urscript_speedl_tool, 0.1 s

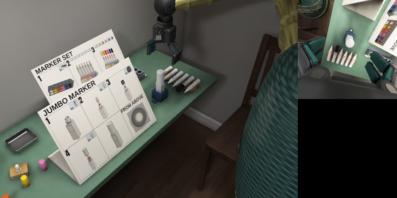R 59 709 1078, -1 100 0, -80 0 60, 112. Camera 933, 0 66 75, 100 0 0

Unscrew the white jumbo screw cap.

speedl(in_tool([0.005, 0.014, 0.038, 0.00, 0.00, 0.00]), a=5)
rq_move(0)
